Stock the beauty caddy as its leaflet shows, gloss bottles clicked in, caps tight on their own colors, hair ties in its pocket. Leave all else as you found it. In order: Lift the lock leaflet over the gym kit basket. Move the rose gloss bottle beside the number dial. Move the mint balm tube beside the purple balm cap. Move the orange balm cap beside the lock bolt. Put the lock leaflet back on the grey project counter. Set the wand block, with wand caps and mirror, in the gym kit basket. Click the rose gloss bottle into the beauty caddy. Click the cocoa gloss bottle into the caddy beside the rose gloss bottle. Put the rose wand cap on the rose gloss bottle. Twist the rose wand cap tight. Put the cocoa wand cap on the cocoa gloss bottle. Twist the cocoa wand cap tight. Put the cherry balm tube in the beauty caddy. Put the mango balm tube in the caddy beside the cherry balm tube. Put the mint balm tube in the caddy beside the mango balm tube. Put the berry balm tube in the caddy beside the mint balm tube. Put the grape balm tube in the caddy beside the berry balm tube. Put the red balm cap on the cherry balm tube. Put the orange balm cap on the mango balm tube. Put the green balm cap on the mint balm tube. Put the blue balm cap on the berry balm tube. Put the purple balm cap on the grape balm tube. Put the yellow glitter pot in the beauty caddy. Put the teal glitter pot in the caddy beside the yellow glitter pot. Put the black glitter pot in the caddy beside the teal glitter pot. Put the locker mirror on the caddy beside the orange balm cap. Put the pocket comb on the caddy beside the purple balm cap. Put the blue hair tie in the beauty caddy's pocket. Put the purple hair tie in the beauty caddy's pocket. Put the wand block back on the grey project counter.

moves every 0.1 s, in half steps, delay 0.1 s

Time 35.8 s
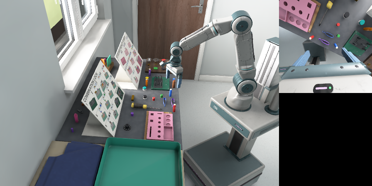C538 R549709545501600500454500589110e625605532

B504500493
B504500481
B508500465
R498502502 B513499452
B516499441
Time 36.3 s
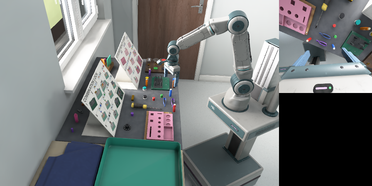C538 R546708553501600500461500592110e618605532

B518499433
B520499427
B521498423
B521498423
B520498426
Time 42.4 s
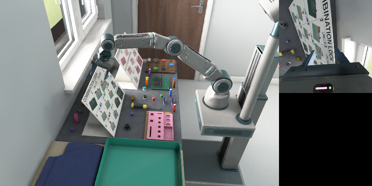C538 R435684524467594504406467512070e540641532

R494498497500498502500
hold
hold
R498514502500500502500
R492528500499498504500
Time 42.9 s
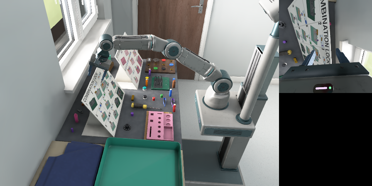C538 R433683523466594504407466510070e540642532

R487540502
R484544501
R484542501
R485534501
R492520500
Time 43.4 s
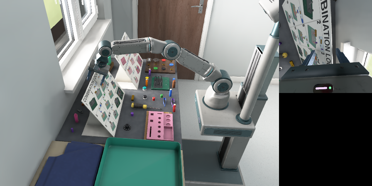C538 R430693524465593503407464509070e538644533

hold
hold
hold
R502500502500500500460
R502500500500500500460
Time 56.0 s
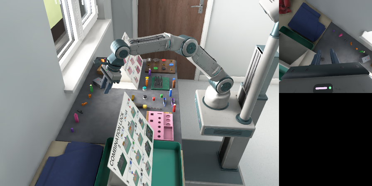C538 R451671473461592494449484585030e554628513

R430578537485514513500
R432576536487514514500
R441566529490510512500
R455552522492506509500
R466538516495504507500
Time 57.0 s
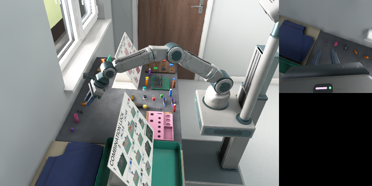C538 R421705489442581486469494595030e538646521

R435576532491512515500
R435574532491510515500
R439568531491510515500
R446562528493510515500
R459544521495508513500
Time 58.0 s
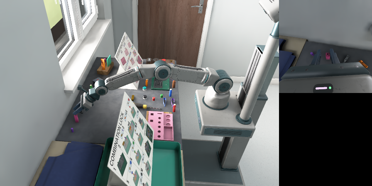C538 R400729499427567487483500599030e527670523

R497508504500502500500
R494520509500504500500
R494540509500504500500
R495548505
R500546502500502500500
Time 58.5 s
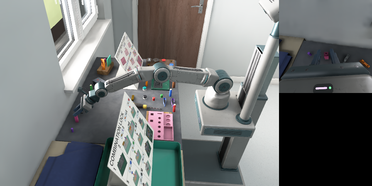C538 R399735501427567489485500599030e526674522

R500532502
R500522500
R500516500
hold
hold
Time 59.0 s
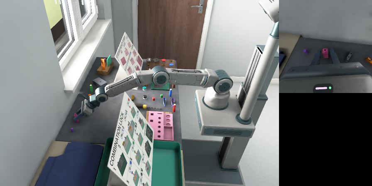C538 R399742501427567490486500599030e525679522

R500500500
hold
R500500500500500500470
hold
hold
hold
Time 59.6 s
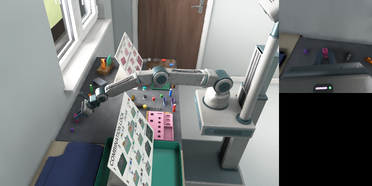C538 R399742501427567490486500599017e525679522

R500498500
R500486500
R500474500
R504468501
R512472502500502500500
R532482502500504500500
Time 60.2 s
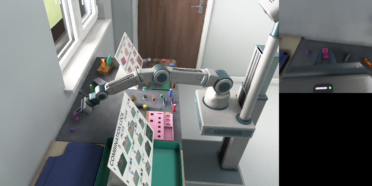C538 R399737501426567490486500599016e526676522

R555490500500508500500
R573496500500510500500
R579496503500508498500
R566496507500506498500
R550498506500506500500
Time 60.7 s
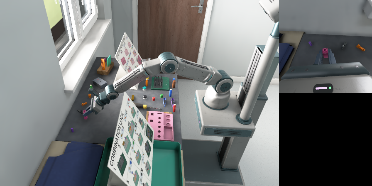C538 R415735501426567494492500600016e534654516

R551500502500506500500
R565498500500508498500
R585496502500512498500
R597498504500514500500
R587500504500514500500
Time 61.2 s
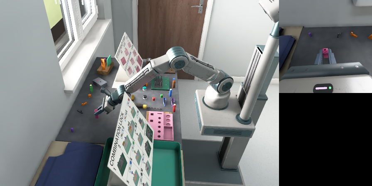C538 R433734502426567500500500600016e544642506

R568500505500512500500
R550502504500512498500
R546502503500512498500
R560502503500514500500
R577500505500516500500
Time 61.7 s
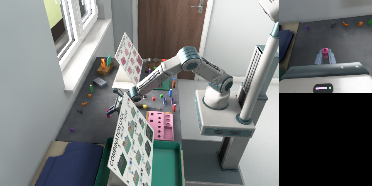C538 R452735504426567509513501599016e558634490

R571498503502516500500
R555498502502512500500
R548502503500510500500
R552500504500510500500
R553498502500512498500
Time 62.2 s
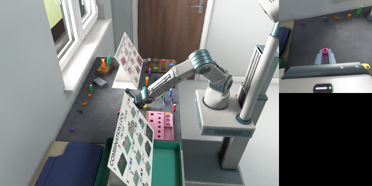C538 R467734505427567517523501597016e568632481

R547502501500512498500
R530520502
R512534500
R500536500
R498528500
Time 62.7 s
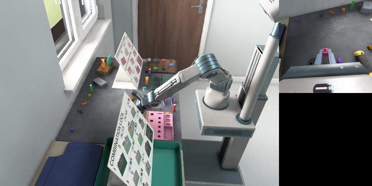C538 R475738505429567522529500596016e574634474

R500520500
R500514500
R500508500
R500506500500500500500
hold
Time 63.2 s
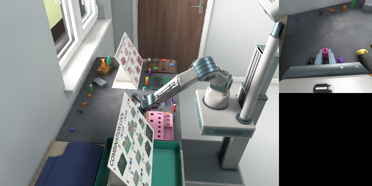C538 R475742505429567522529500596016e571637473

hold
R500504500
R500502500500500498511
hold
hold
R500498500
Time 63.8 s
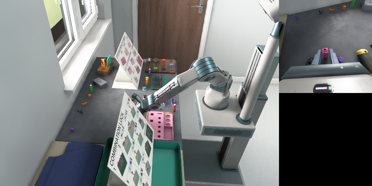C538 R475742505429567522529500596027e572637472

R500496500
R500486500
R500474500
R500458500
R500450502
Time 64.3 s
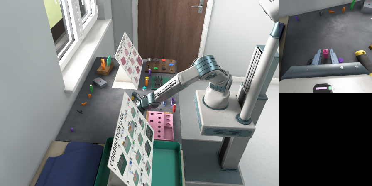C538 R475738505429567522529500596027e573635473

R492464511
R479482523
R461494541
R451496556498500498500
R455496552
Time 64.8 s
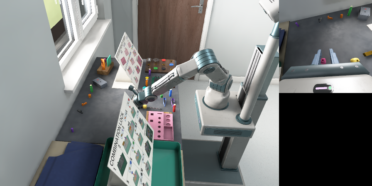C538 R467731513430568522529500596027e569630482

R463498542
R469498535
R463498542
R448496557500500498500
R435496571
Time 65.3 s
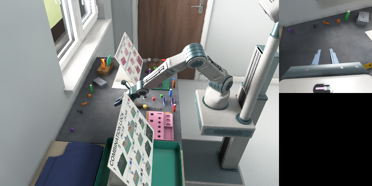C538 R457731525430568522529500596027e559631495

R432496577498500498500
R440496570
R455496552
R468498539
R469498537
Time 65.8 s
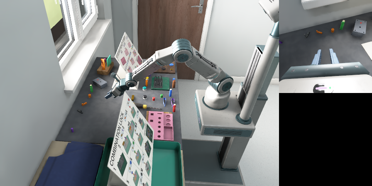C538 R443730540431569521529500596027e550633510

R458498547498500498500
R443500562
R434498577
R432500579
R437498571500500498500
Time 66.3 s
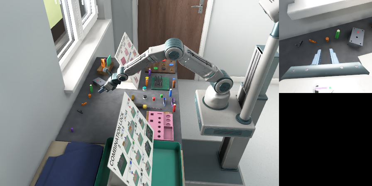C538 R427730557432571521529500596027e540642530

R451500554
R466500538
R469500537
R461498543
R451500554498500500500
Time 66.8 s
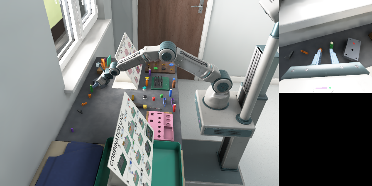C538 R416730570433571521529500596027e534652541

R446500559
R458500549
R474502530500500500500
R488498512
hold
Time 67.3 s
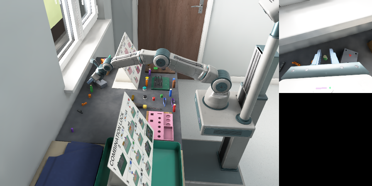C538 R407730580434572520530500596027e530666550

hold
hold
R505506495
R510516488
R510532488
R508544491
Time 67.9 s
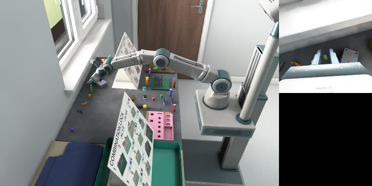C538 R408732579433572520530500596027e530666549

R505546495
R503532496
R500520498
R500516500
R500510500
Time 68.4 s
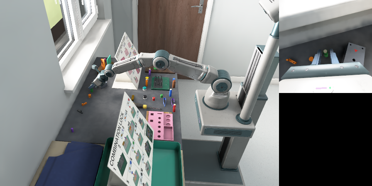C538 R409742578433572520530500596027e529669548

hold
hold
R500498500500500500473
hold
hold
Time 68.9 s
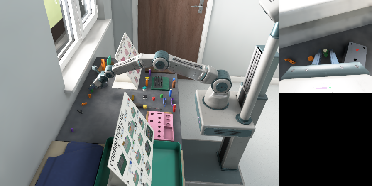C538 R409742578433572520530500596015e529669548

R500500500
R500498500
R500488500
R500476500
R504470499
R509474494
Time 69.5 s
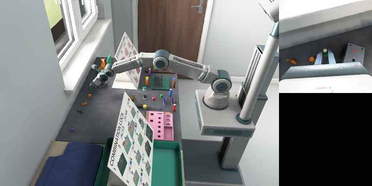C538 R409739578433572520530500596015e529668548

R525482478500502500500
R542492461
R561496447500504500500
R573498441500504498500
R563498447500504498500
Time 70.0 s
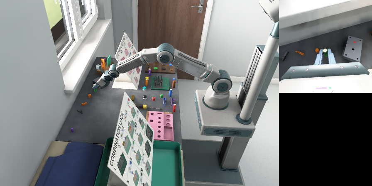C538 R420736569434572522531500595015e533654541

R548500460
R539502469
R539500467500502500500
R554498453500504500500
R571500440500506500500
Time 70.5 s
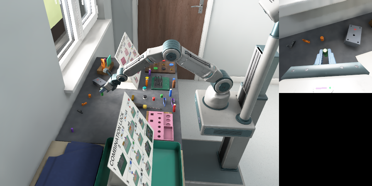C538 R433736558434572523533500594015e540643528

R576500435500506500500
R571500440500506498500
R553502455500506498500
R539502469500506500500
R538502471500506500500
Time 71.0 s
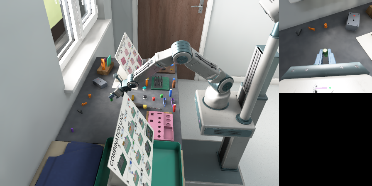C538 R450736544436572527538500592015e549635508

R548500462500508500500
R558498452500508500500
R559498448500506500500
R548498460500504498500
R536498470500504498500
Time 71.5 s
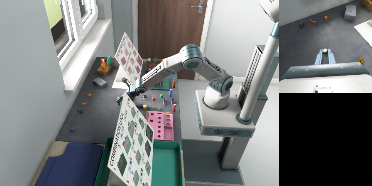C538 R464735532437572530544500590015e560632491

R537500468500504500500
R546498460500504500500
R549496458500504500500
R539500467500506500500
R522518482
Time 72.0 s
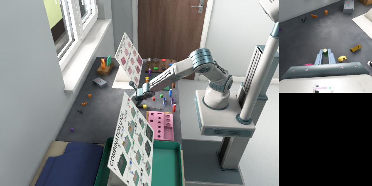C538 R475734523438572532547500588015e568631481

R507534493
R502536500
R500528500
R500520498
R500516500
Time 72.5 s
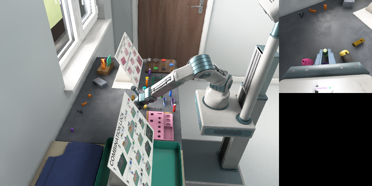C538 R476742522439572533548500588015e568636477

R500510500
hold
hold
R500506500
R500502500500500498511
hold
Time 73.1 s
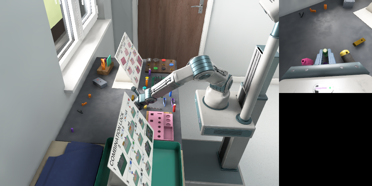C538 R476742522438571533548500588015e568637476

hold
hold
R500496500
R500486500
R500474500
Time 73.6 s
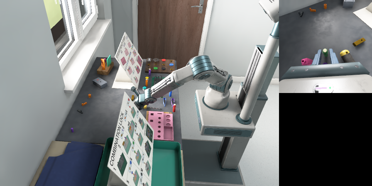C538 R476742522439572533548500588026e568637476

R502458500
R500450502
R488462508498498498500
R473482513498496498500
R464496519498496498500
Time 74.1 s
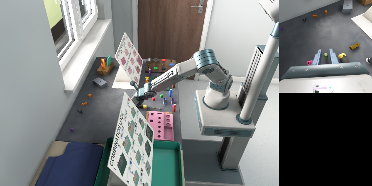C538 R474732523439573532547500588026e570630481

R460498519498496498500
R457498520499494496500
R455498524499494496500
R443500534499494496500
R433500540497494495503
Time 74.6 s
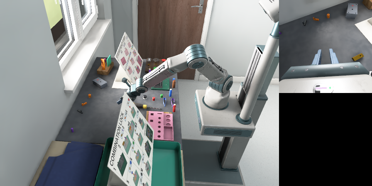C538 R463732528440575529543499590026e563630490

R440502537
R456500528498496498500
R459500523498496498500
R451500531498496498500e467512557
R434500544498494498500e456522571
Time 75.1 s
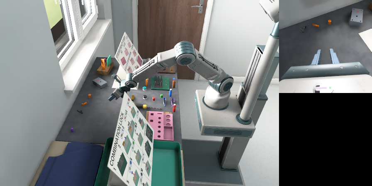C538 R449732537442577525540500592029e552633503

R420498554498494498500e450534578
R416498555498496498500
R423498550498496498500
R442498538498496498500
R458498529
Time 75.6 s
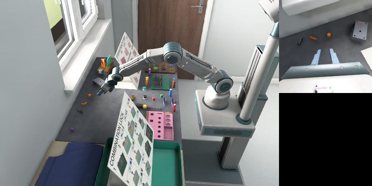C538 R428732551443579522535499593029e538645524

R459498525498498500500
R449498531498496500500
R437498541498496498500
R432498544500496498500
R447498535
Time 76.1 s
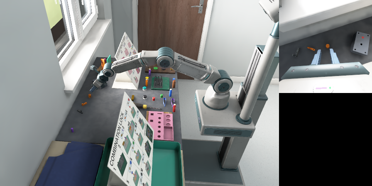C538 R415731558444581520533500594029e532656532

R465498522500498500500
R484496509
hold
hold
R500498500
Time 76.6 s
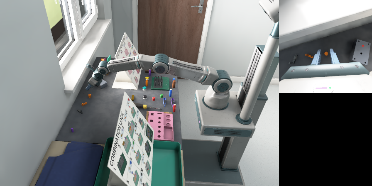C538 R409732563444581519532500595029e527669539

hold
R498512502
R496528501
R496552501
R498564502
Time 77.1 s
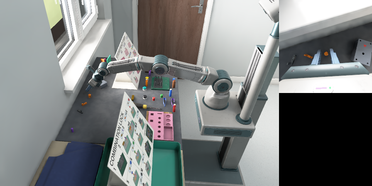C538 R408737563444581519532500595029e526673539

R500560500
R500548500
R500532500
R500520500
R500508500
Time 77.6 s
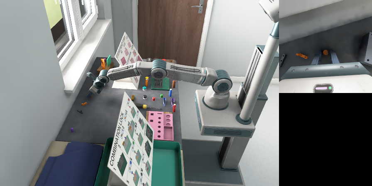C538 R408748563444581519532500595029e525678539

hold
hold
hold
R500500500500500500471
hold
hold
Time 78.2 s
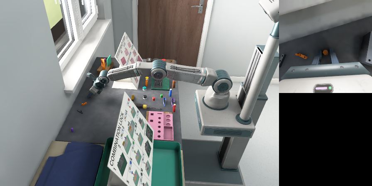C538 R408749563444581519532500595017e525679539

hold
R500492500
R500482500
R502472500
R504470501
R518474501498504500500
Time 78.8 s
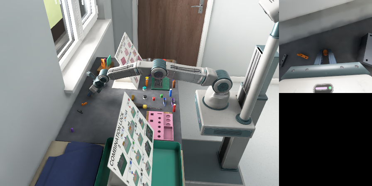C538 R408746563444581519532500595017e525677539

R540486504498508500500
R566492509500510500500
R585496512500512498500
R586498510500512498500
R569498509500510498500
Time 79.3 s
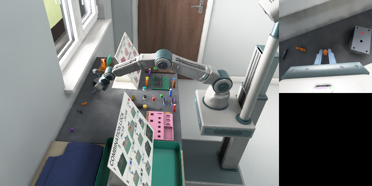C538 R421742564445581522538500592017e531658535

R554500506500508498500
R548500507500506500500
R560500507500508500500
R579498511500514500500
R589498513500518500500
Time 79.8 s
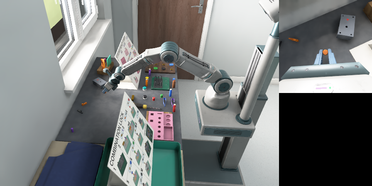C538 R437742566447581527545500589017e538645530

R585498512500520498500
R569500511500522498500
R549500507500522500500
R546500507500524500500
R559500509500528498500
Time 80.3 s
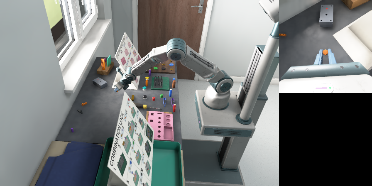C538 R457741569453581536561500580017e545637519

R563500510500524498500
R553500508500518500500
R548500507500514500500
R552500506500514500500
R554500506500516500500
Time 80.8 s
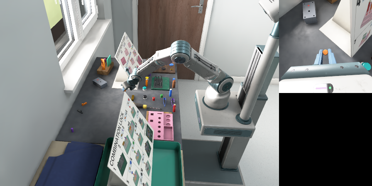C538 R473741572461581544575500566017e550634508

R549500507500516498500
R534510504500512498500
R516528501
R504538501500502500500
R500534500
